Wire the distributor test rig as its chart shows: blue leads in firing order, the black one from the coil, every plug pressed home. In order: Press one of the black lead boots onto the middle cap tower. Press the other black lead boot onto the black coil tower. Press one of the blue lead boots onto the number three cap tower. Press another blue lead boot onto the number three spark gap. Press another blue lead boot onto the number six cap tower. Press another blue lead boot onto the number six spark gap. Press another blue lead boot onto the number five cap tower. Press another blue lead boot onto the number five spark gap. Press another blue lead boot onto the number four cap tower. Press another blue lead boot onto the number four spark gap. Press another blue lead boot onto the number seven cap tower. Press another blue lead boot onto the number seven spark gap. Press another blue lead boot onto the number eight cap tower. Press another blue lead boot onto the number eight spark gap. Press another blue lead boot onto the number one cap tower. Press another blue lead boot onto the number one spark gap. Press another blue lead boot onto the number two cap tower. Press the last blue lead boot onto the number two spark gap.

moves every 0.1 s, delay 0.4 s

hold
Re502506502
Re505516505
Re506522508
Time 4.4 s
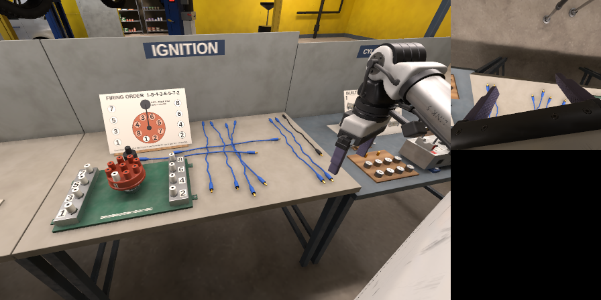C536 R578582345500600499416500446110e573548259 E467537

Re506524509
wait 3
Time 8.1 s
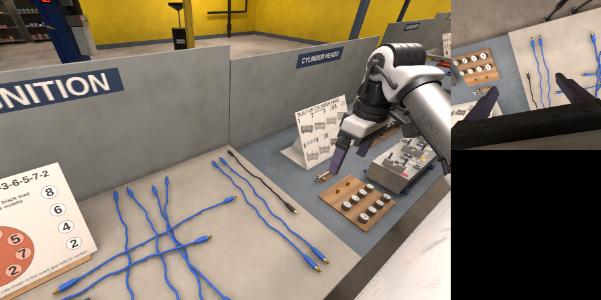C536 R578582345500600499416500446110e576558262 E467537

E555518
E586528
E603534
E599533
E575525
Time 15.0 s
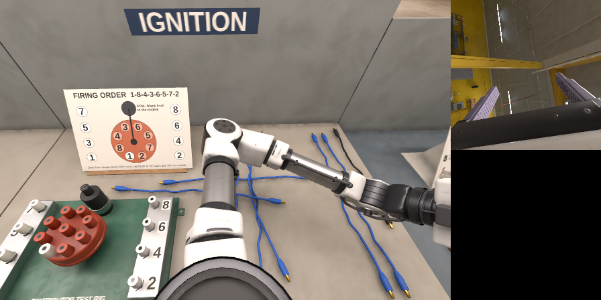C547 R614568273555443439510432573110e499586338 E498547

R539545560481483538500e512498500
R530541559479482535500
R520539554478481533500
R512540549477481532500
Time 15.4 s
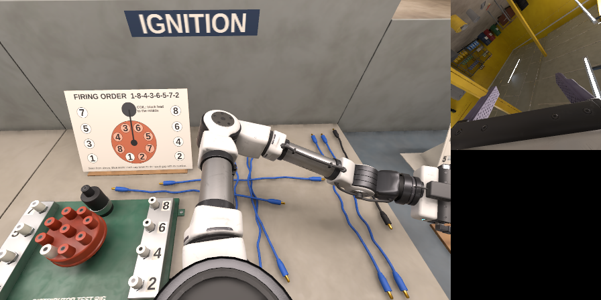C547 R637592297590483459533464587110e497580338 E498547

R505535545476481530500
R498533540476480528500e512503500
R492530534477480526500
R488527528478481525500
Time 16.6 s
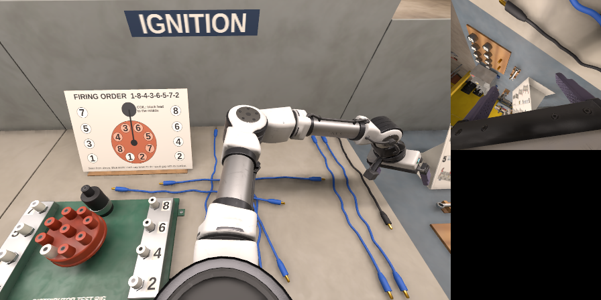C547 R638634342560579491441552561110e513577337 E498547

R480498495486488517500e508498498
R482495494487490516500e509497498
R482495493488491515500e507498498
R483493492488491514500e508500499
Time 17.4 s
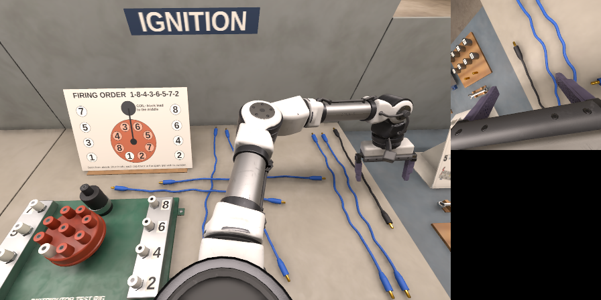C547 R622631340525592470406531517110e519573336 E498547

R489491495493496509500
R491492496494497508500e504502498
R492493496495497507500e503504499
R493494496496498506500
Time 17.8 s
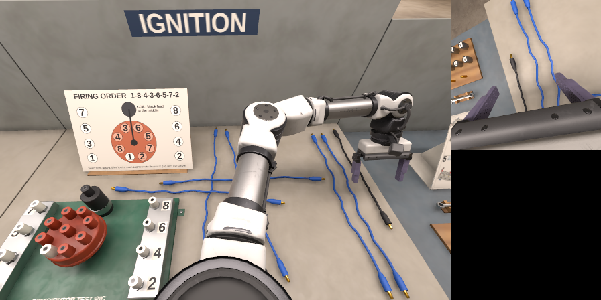C547 R616628336512591459401516505110e522574335 E498547

R495494497497498505500
R497497497498499503500
R497497499499499502500
R498498500499500501500
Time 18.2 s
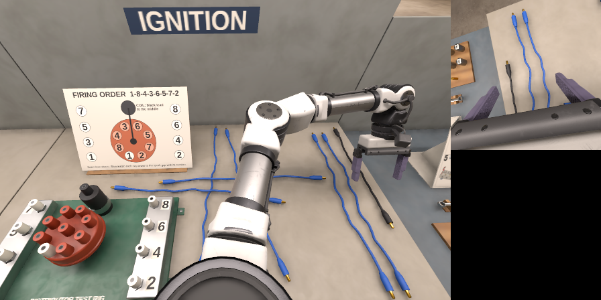C547 R612624335504588452400504499110e523573335 E498547

hold
hold
hold
R504502500497498500460
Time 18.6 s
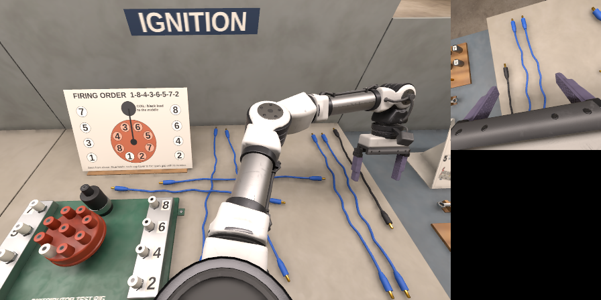C547 R611623334501587450400500498110e524573335 E498547

R508505500494496500460
R512508500491495500460
R516510500489494499460
R520513501485491498460
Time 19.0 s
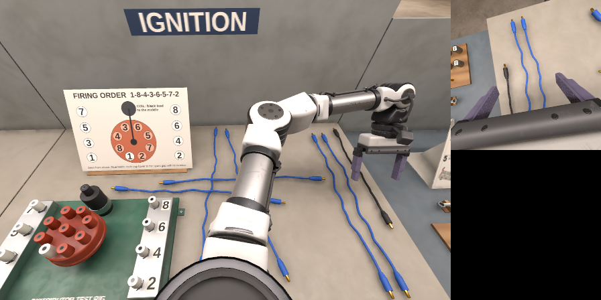C547 R611623334501586450400500498110e524573335 E498547

R522517501483490498460
R519522498485492498465
R514525495490495498500
R507523494495497498500
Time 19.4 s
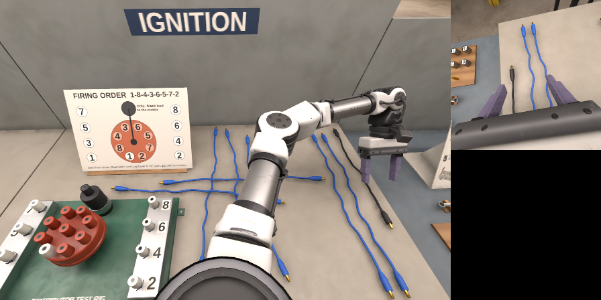C547 R616626334507578438401500489070e529578333 E498547

R503519495
R502514497
R501509498500500500500
hold
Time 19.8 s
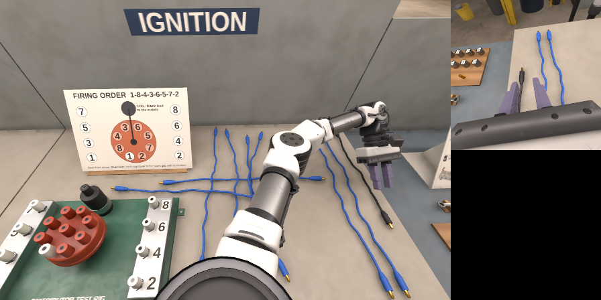C547 R623635333515565425402499480028e538589329 E498547

R500501499
hold
R500500500
R501501500
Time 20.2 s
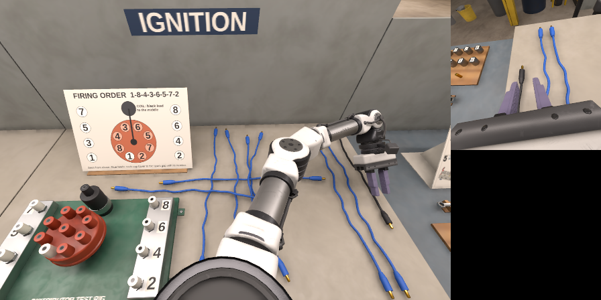C547 R624641332516564425402500479028e538593328 E498547

R505507496e505500498
R509515490499499500500e508503497
R512520482e505510496
R512522476e501513497
R509520474
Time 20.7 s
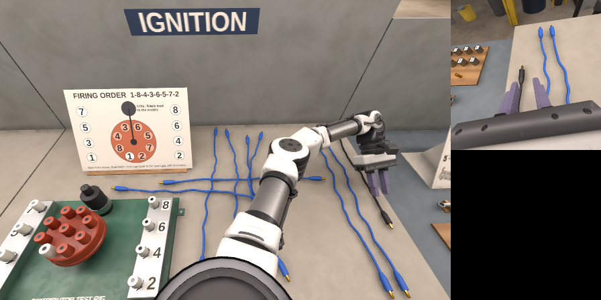C547 R624641331516564425402500479028e539593328 E498547

R505516477
R503515484
R504514491
R503510497
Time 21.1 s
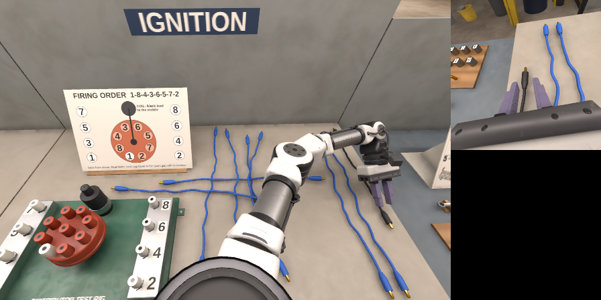C547 R628648325517563425402500478028e540596326 E498547

R502506499
R501503500
hold
hold
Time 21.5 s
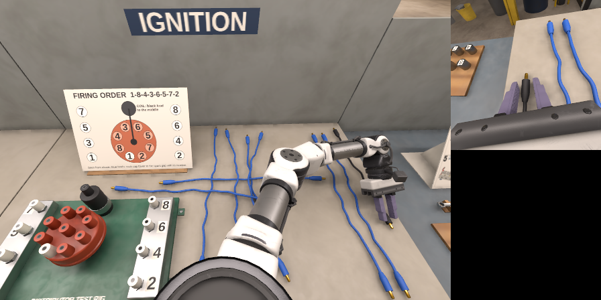C547 R630655317517563425402500478028e539600326 E498547

R500501500500500500473
hold
hold
hold
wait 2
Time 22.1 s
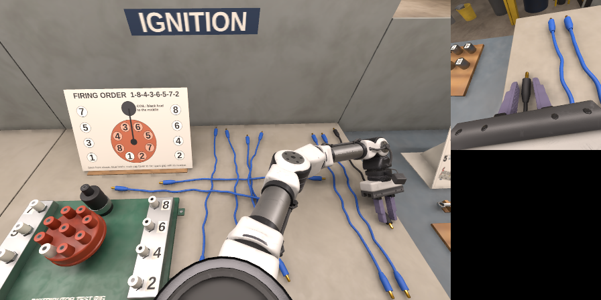C547 R631656317517563424402500478028e540601325 E498547

hold
hold
R500492499
R499482500
R496469501501501500500
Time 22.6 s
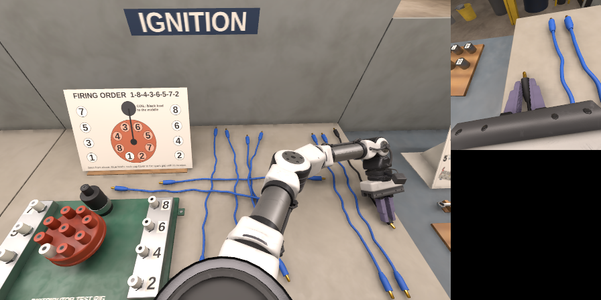C547 R631656317517563425402500478015e540601325 E498547

R489462501504503501500e485476512
R472460502510508501500e473467518
R454465504516513501500e459463520
R442472505519514500500e448464519
R437478505519513500500e445466515
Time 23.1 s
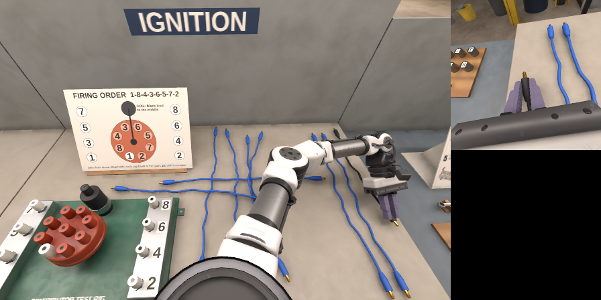C547 R630649317517564425402500478015e538598327 E498547

R435483504517511499500e440472510
R435486503515510498500e439476505
R435487503514509497500e435476499
R436488503514508497500e436478494
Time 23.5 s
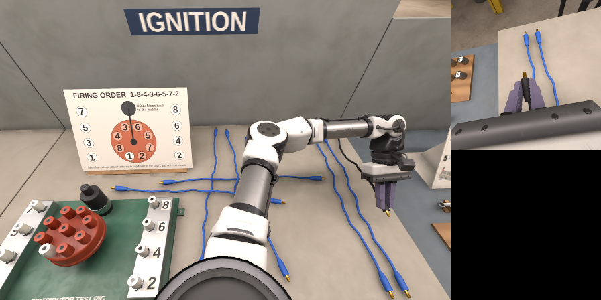C547 R614635319506578438400503493015e522584335 E498547

R435490503513507497500e434481488
R436488503512506496500
R436490503512506496500
R436490503512506496500e431489469
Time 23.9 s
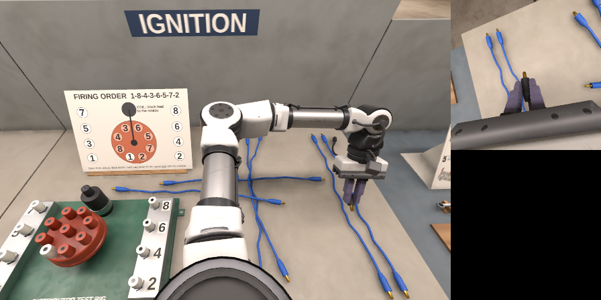C547 R587629320502591458401506508015e495573338 E498547

R436490502512505496500
R437490502511505496500
R444491502509504496500
R453493502508503496500e452505455
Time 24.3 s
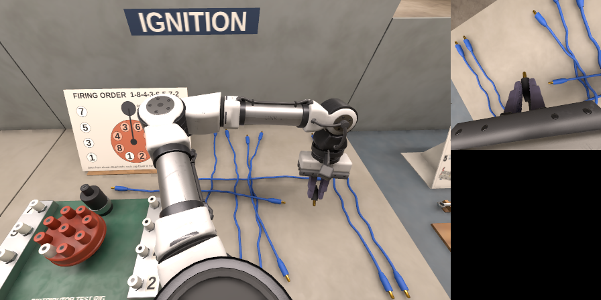C547 R560624321505597475402509519015e467566331 E498547

R465495501506503497500e465504463
R475496501505502498500e476504472
R486498501e489501485
hold
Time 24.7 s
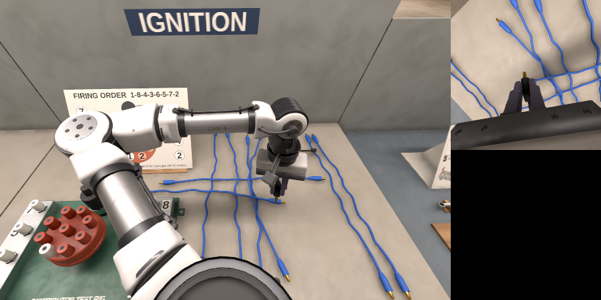C547 R534620323510599490404512527015e439565313 E498547

hold
hold
hold
hold
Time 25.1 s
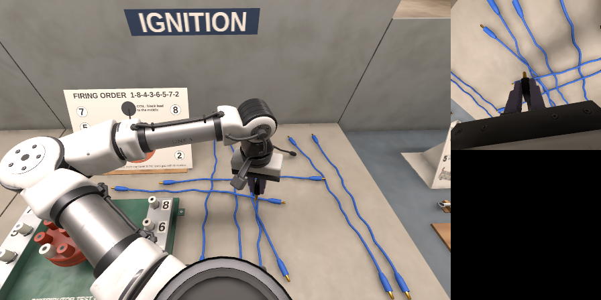C547 R523619323513599497406514531015e428567301 E498547

B494502500
B481504500
B466508500
B453511500
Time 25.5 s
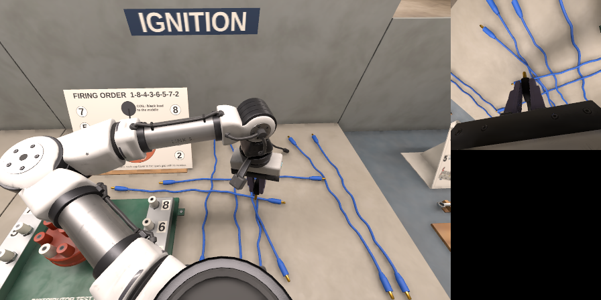C547 R523618323513599497406513530015e428567301 E498547

B445513499
B442513499
B445513500
B452511500
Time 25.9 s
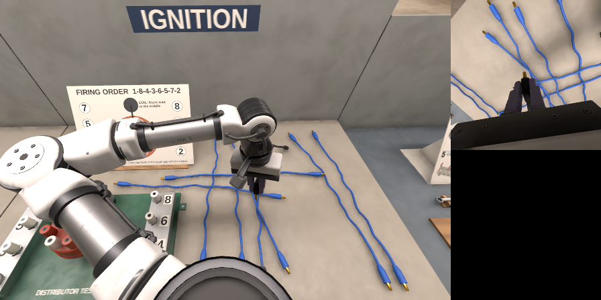C547 R523619323513599496406514530015e428566301 E498547

B464509500
R500501501 B478505500
hold
hold
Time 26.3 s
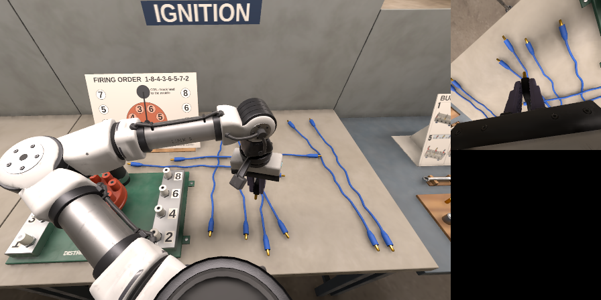C547 R523618323513599497406513530015e428567302 E498547

hold
hold
hold
hold
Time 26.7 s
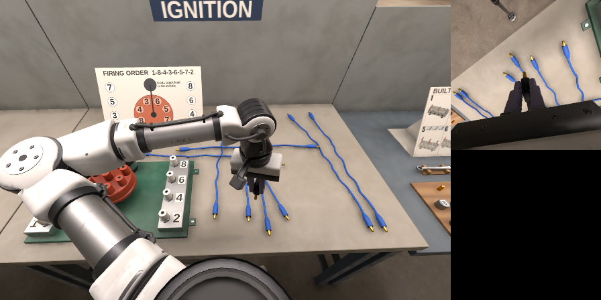C547 R523618323513599497406514530015e428567302 E498547

hold
hold
R491499500501501500500
R481498500502501500500
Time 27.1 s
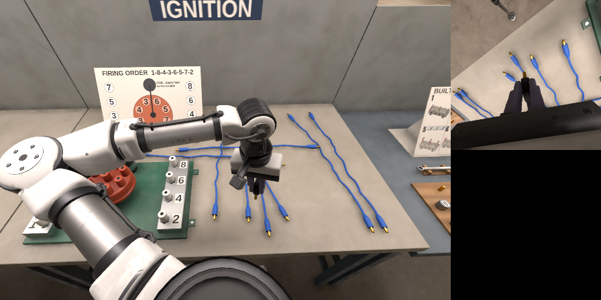C547 R523618323513599497406514530015e428567301 E498547

R470496500503502499500
R461495500504503499500
R450494501505503499500e472511443
R442493501506504499500e473514433
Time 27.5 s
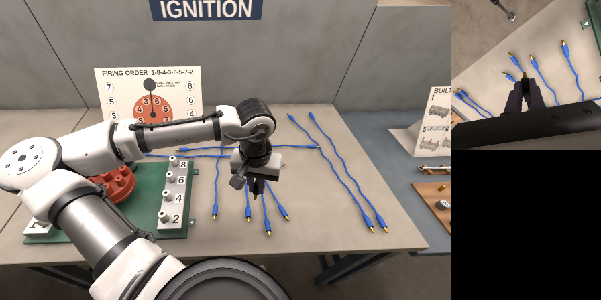C547 R522618323513599497406513531015e427567300 E498547

R439492500507504499500e479520431
R439492500507504499500e485520433
R439492501507504498500e492522436
R439492502507504498500e498521444
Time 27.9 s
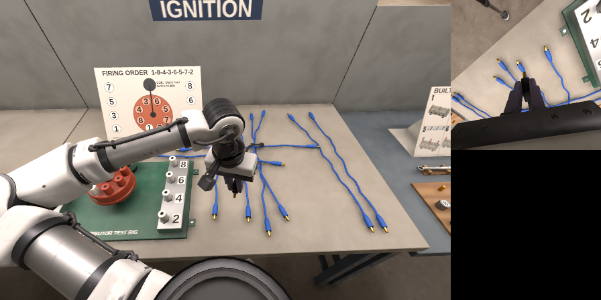C547 R506616324515599502407513535015e417571282 E498547

R440492502508504498500e502521450
R440492502508505498500e504521455
R440491502509505497500e507520464
R440491503509504497500e507518471
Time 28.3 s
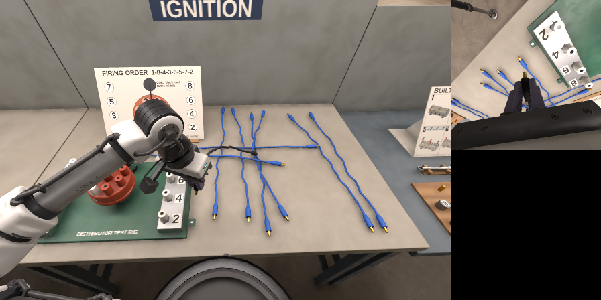C547 R480613324518598511410512542015e410580254 E498547

R440490504510504496500e507519479
R440489505512505496500e506516484
R441488507513505495500e505516490
R442488509514505494500e504516497
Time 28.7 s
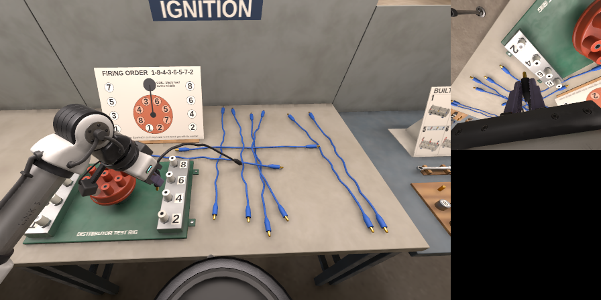C547 R451609325524594523414510550015e412591232 E498547

R443490514515505494500e502514507
R447495519514504494500e499509515
R467504526510503496500e498508520
R489513530506502498500e499510520
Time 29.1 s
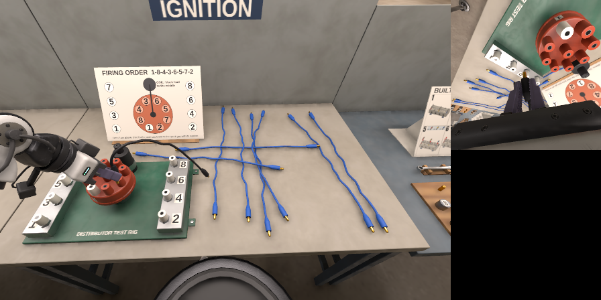C547 R426604328533587537418507557015e414598228 E498547

R505518527e500510517
R510517519501500500500e502511509
R508513510e502508504
R504509505e501504501
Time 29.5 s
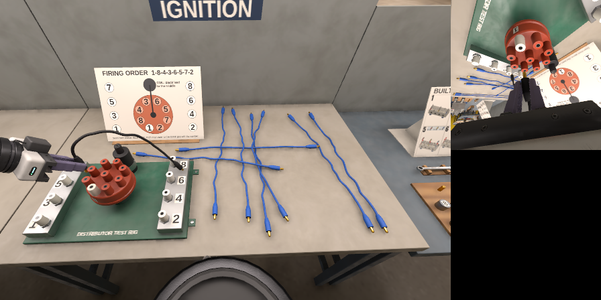C547 R409603335541577548422503562015e414601233 E498547

R502505502e501503500
hold
hold
hold
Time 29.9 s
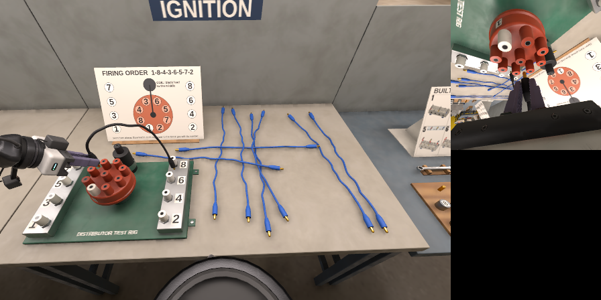C547 R411610343542576550422502563015e414605237 E498547

R500501499
R500503498501500499500
R500504498
R500504498501500499500
R501505497501500499500
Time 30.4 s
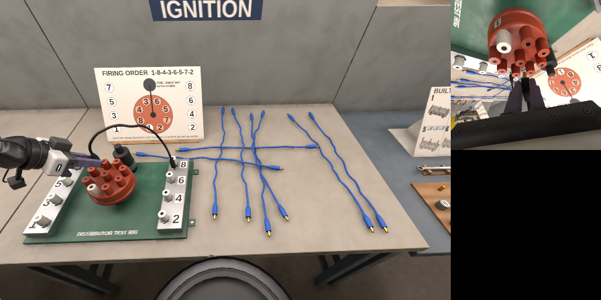C547 R411611343542576550422502563015e414605237 E498547

R501505497502500499500
R500505498
R500506499
R500506500
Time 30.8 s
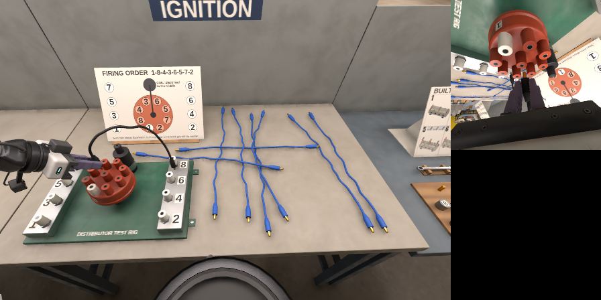C547 R411612343543575550422502563015e415607236 E498547

R500506500
R500506500
R500506500
R500505500
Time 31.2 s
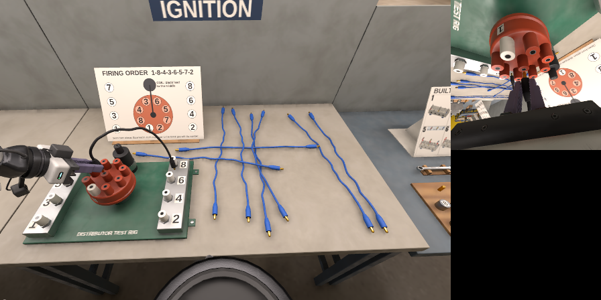C547 R411615342543574552422502563015e416610235 E498547

R500506500
R500508500
R500509500
R500508500
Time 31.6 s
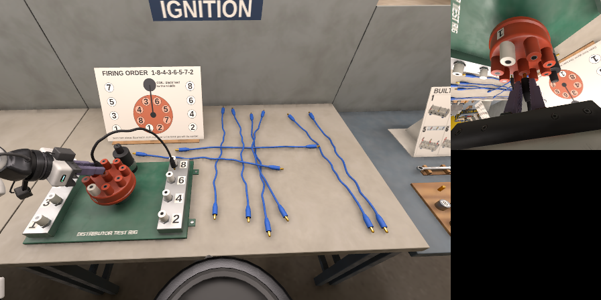C547 R411617342543574552422501563015e417611235 E498547

R501510500
R501512501e500500498
R501514501e500501499
hold
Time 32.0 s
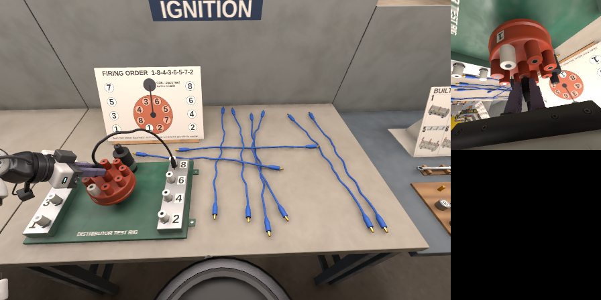C547 R411619342543573553422501563015e418613235 E498547

hold
hold
R500505500
R500501499498500500513
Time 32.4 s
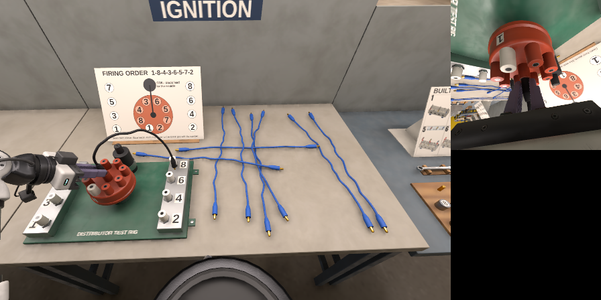C547 R411620342543573553422501563015e418613234 E498547

R500500499
hold
hold
R500499499
R496495494
